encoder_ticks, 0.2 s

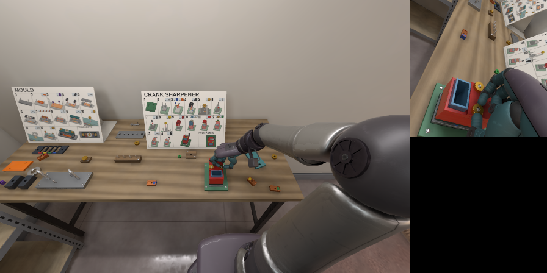R joints 36 11 30 120 44 57 -109, 389 86 870, -4 9 -100, 24 97 7, 5, tips 17 32 107, 18 60 108, 6 43 67, -10 40 60, -21 40 54. Torso joints 528. Base. Head 0 45. Camera 23 153 1417, 71 0 -71, 0 -100 0
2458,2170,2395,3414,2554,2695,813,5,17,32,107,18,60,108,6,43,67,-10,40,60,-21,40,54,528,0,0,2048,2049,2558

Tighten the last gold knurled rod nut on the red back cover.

2461,2104,2385,3478,2630,2604,903,0,18,40,102,19,52,103,6,43,64,-10,41,57,-21,40,52,528,0,0,2048,2049,2558
